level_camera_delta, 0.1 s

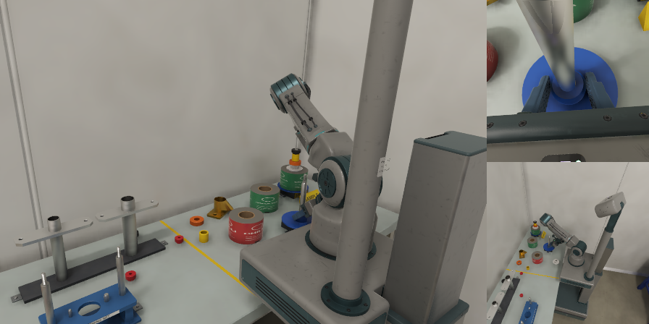R 234 600 1166, -45 69 57, 79 0 62, 48. Base. Camera 654, 1 33 94, 100 -4 0

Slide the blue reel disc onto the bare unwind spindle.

R499502502500500499483 B500500500
